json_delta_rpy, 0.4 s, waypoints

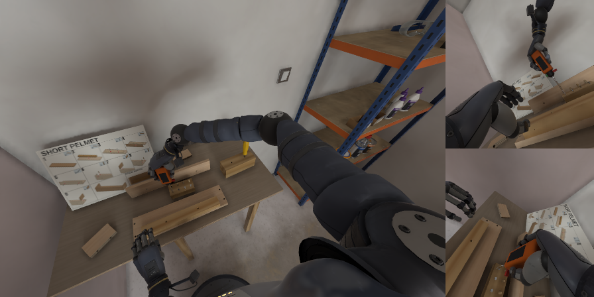R 570 31 1038, 0 0 -100, 18 98 0, 36, tips 16 22 124, 21 72 125, 5 73 125, -12 72 122, -27 69 109. L 389 130 944, 84 7 -54, -53 -13 -84, 40, tips 15 -19 124, 21 -74 125, 4 -75 125, -12 -75 122, -28 -77 109. Base. Camera 124 -33 1602, 63 -28 -72, -41 -91 0

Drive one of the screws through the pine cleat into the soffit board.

{"right": {"position": {"x": 0.5, "y": -0.4, "z": 3.3}, "rotation": {"roll": -0.1, "pitch": 0.1, "yaw": -0.1}, "grip": 0.22, "thumb": {"thumb_x": 1.2, "thumb_y": 32.9, "thumb_z": -11.0}, "index": {"index_x": -0.7, "index_y": -19.1, "index_z": -5.0}, "middle": {"middle_x": -0.6, "middle_y": -11.5, "middle_z": -4.0}, "ring": {"ring_x": 0.5, "ring_y": -5.9, "ring_z": -1.8}, "little": {"little_x": 0.0, "little_y": -0.2, "little_z": 0.0}}, "left": {"position": {"x": -0.1, "y": -0.1, "z": 0.1}, "thumb": {"thumb_x": 0.1, "thumb_y": 0.3, "thumb_z": 0.0}, "index": {"index_x": 0.0, "index_y": -0.1, "index_z": -0.2}, "ring": {"ring_x": 0.0, "ring_y": 0.1, "ring_z": 0.0}, "little": {"little_x": 0.1, "little_y": 0.1, "little_z": 0.0}}}
